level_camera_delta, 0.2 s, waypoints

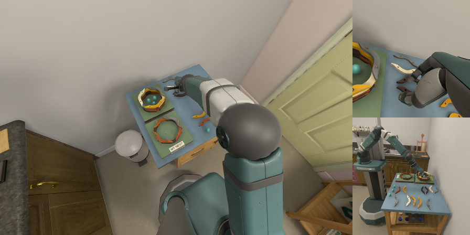R -4 620 487, -20 98 1, 1 -1 100, 15, tips 16 26 124, 15 68 126, 6 44 75. Base. Head 62 63. Camera 740, 0 89 45, 100 0 0

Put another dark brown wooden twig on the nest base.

R515516550501500499499t500500500i500500500m500500500 B501500500 E497499
